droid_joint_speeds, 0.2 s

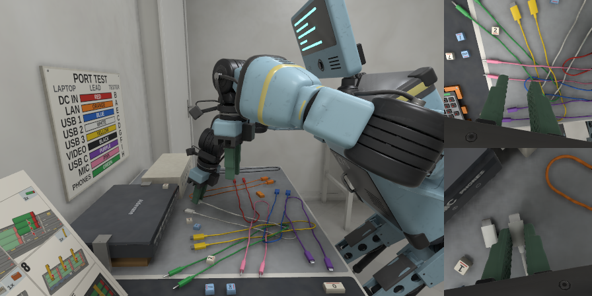R joints 129 -8 -101 58 -99 85 -85, 626 51 35, 29 -16 -94, -48 -87 0, 16. L joints 144 49 -87 99 105 -104 32, 514 267 204, 3 -1 -100, -35 -94 -1, 25. Torso joints 303. Base. Camera 524 805 398, 2 -97 -25, -100 -2 -3

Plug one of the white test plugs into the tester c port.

[0.29, 0.33, 0.17, 0.39, 0.12, 0.08, -0.45, 1.00, 0.00, -0.01, 0.00, -0.01, 0.00, 0.00, 0.00, 0.78, 0.000, 0.000, 0.000, 0.00]
